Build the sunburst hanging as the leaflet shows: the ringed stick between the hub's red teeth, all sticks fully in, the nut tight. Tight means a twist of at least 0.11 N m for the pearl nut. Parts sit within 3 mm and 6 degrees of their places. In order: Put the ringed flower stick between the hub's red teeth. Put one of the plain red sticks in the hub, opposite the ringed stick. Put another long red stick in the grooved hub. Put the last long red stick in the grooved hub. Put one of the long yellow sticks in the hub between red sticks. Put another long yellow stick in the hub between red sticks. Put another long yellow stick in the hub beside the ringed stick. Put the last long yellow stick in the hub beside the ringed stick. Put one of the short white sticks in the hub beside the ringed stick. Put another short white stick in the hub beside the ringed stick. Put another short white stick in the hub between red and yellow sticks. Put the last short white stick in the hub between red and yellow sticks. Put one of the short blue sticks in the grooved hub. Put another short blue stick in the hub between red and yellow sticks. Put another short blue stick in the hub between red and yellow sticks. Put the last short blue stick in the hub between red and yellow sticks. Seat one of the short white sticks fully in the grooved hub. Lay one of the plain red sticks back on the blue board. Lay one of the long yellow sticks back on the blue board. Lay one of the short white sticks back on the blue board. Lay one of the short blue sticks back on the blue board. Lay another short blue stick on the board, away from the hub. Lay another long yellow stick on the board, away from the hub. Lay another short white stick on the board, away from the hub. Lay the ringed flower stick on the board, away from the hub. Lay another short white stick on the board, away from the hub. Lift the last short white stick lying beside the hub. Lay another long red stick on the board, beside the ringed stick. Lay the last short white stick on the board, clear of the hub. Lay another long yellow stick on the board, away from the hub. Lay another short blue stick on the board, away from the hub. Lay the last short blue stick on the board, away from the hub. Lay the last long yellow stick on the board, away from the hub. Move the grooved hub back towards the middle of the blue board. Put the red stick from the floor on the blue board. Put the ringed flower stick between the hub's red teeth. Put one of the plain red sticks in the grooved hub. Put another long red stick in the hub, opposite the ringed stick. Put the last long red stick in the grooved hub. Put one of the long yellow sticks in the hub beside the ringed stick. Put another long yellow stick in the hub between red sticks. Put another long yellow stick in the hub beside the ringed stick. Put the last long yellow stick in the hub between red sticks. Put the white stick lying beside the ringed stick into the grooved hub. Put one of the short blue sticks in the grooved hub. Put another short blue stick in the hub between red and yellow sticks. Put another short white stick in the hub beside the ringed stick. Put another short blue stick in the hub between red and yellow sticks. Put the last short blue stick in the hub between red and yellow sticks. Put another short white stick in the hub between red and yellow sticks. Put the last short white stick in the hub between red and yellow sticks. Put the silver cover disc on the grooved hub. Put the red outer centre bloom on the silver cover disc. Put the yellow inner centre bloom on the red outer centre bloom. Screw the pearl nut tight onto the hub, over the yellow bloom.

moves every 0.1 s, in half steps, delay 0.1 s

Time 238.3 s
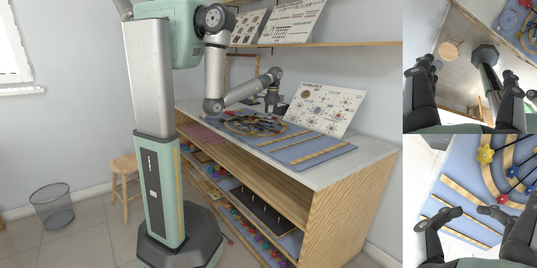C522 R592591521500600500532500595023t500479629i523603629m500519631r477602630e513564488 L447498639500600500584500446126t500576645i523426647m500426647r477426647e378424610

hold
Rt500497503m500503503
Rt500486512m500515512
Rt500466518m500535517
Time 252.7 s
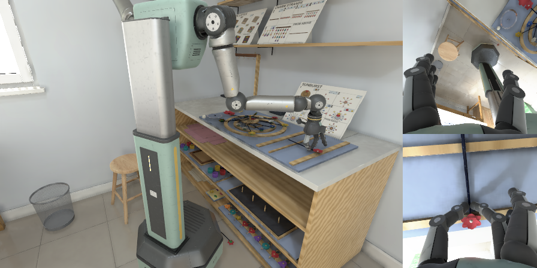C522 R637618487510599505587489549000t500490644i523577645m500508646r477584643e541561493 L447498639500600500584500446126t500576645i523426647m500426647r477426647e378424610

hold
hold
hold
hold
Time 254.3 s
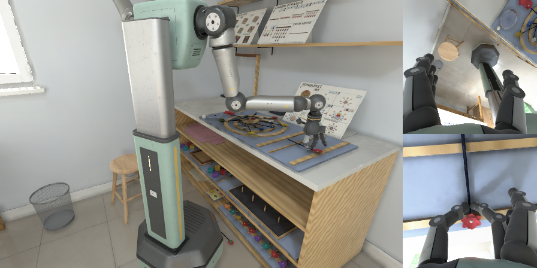C522 R636618487510599505587489549000t500490644i523578645m500508646r477584643e541561493 L447498639500600500584500446126t500576645i523426647m500426647r477426647e378424610

hold
hold
Rt500503499m500495499r500503498
Rt500501500m500499500r500501500
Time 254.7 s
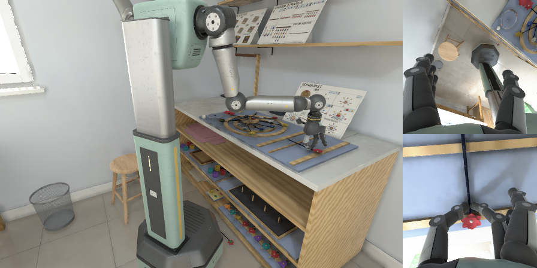C522 R636618487510599505587489549000t500490644i523578645m500508646r477584643e541561493 L447498639500600500584500446126t500576645i523426647m500426647r477426647e378424610

Rt500499500m500501500
hold
Rt500499500m500501499
Rt500498500r500499501
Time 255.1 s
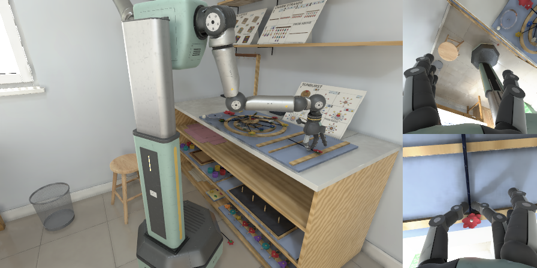C522 R636618487510599505587489549003t500489644i523578645m500510647r477584643e541561493 L447498639500600500584500446126t500576645i523426647m500426647r477426647e378424610

Rt500494500i500505498m500506500r500503498
Rt500493500i500513493m500506500r500510493
Rt500495500i500514492r500514490
Ri500516490m500503500r500512491
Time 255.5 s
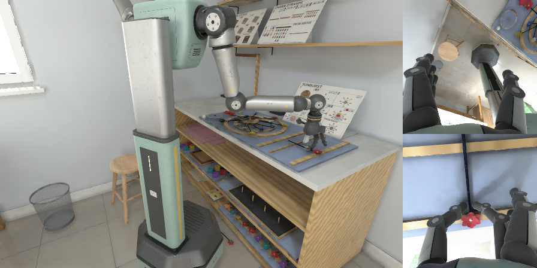C522 R636618487510599505587489549013t500484644i523585642m500514646r477587642e541561493 L447498639500600500584500446126t500576645i523426647m500426647r477426647e378424610

R499494498i500513491r500508494
R499486498i500510492
R496474502i500506495r500505496
R492466506500502500500r500504497
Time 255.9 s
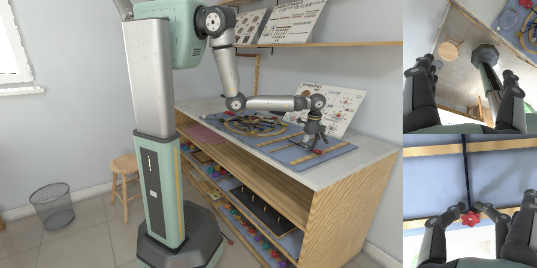C522 R636616487510599505587489549016t500482644i523599632m500516646r477594636e540561493 L447498639500600500584500446126t500576645i523426647m500426647r477426647e378424610

R483464515502504499500i500502498r500504497
R467466533502508499500r500504497
R449474551501514497500r500504496
R431484567501518497500r500504496
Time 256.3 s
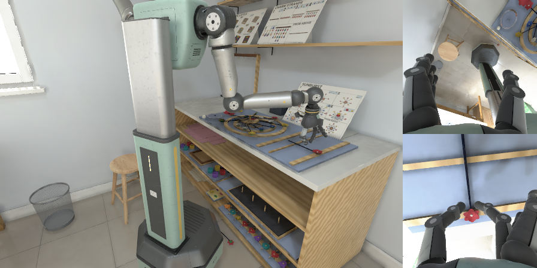C522 R631609492511599505589488545016t500482644i523602630m500516646r477598633e533563494 L447498639500600500584500446126t500576645i523426647m500426647r477426647e379424610

R416494581501520497500
R411498586501522497500r500502498
R410498589503524496500
R411498590503524496500
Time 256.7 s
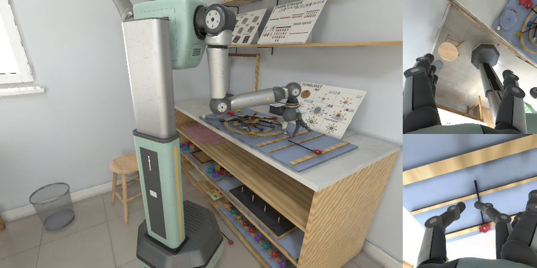C522 R613607511515599504594485530016t500482644i523602629m500516646r477597634e516564486 L446498639500600500584500446126t500576645i523426647m500426647r477426647e379424610

R412500592503522496500r500503498
R414500591503522496500
R414502591503522496500r500504497
R415508588503522496500r500505496
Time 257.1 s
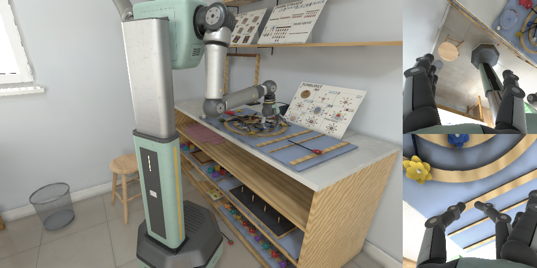C522 R593607531518598502597482513016t500482644i523602629m500516646r477598633e518561468 L446498639500600500584500446126t500576645i523426647m500426647r477426647e379424610

R422516580501520497500
R439518565502516499500
R457516547502512499500
R474514529502508499500
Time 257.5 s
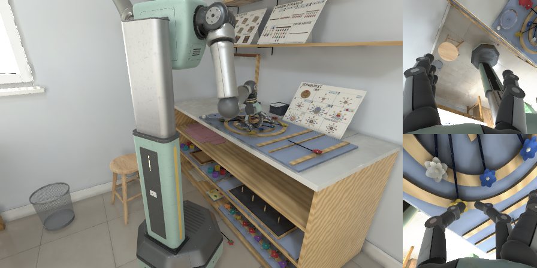C522 R577611547521598499598479499016t500482644i523602629m500516646r477602630e533559465 L447498639500600500584500446126t500576645i523426647m500426647r477426647e379424610

R488512513
hold
hold
hold
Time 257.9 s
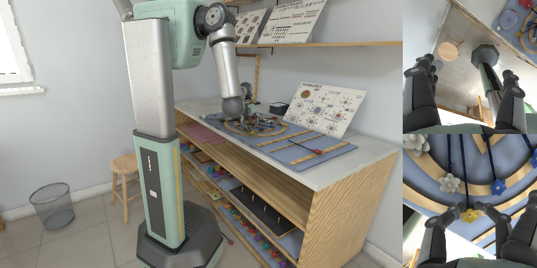C522 R575613550521598499598479496016t500482644i523602629m500516646r477603629e533559466 L446498639500600500584500446126t500576645i523426647m500426647r477426647e378424610

hold
hold
hold
hold
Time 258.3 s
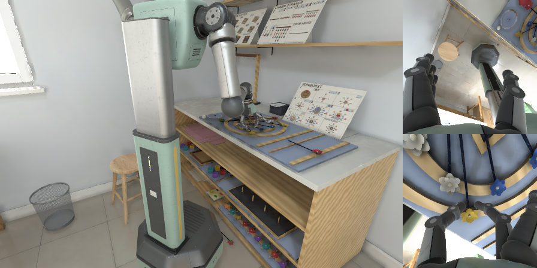C522 R575613550521598499598479496016t500482644i523602629m500516646r477603629e533559466 L447498639500600500584500446126t500576645i523426647m500426647r477426647e378424610

hold
hold
hold
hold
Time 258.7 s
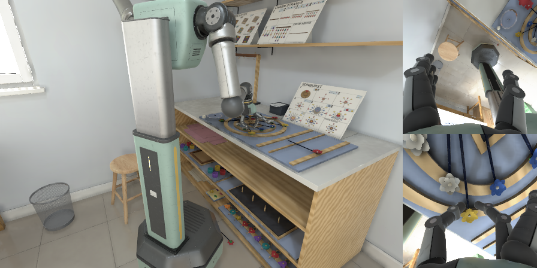C522 R575613550521598499598479496016t500482644i523602629m500516646r477603629e533559466 L446498639500600500584500446126t500576645i523426647m500426647r477426647e378424610

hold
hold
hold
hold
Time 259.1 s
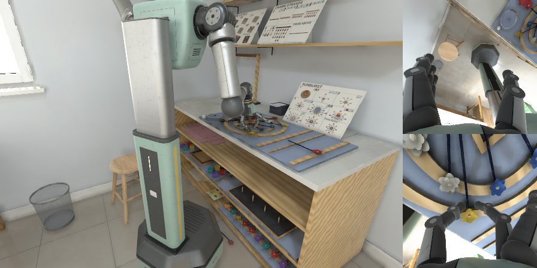C522 R575613550521598499598479496016t500482644i523602629m500516646r477603629e533559466 L447498639500600500584500446126t500576645i523426647m500426647r477426647e378424610

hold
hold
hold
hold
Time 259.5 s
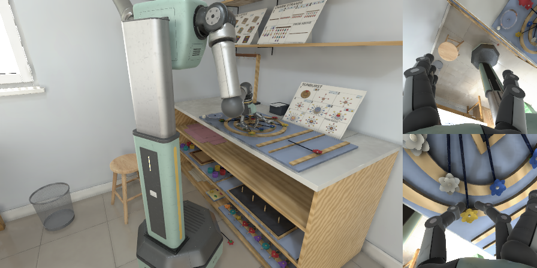C522 R575613550521598499598479496016t500482644i523602629m500516646r477603629e533559466 L447498639500600500584500446126t500576645i523426647m500426647r477426647e378424610

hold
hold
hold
R499514498m500499500
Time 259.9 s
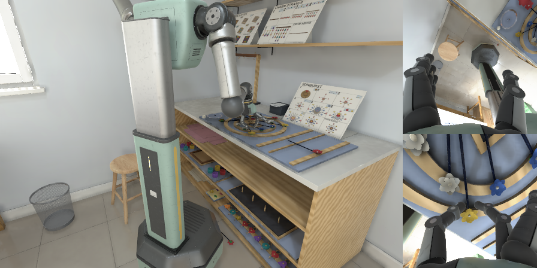C522 R575613550521598499598479496016t500482644i523602629m500516646r477603629e533559466 L447498639500600500584500446126t500576645i523426647m500426647r477426647e378424610

R499526498t500504500m500495500
R498526496
R498520496m500495500
R499512498t500504500m500495500
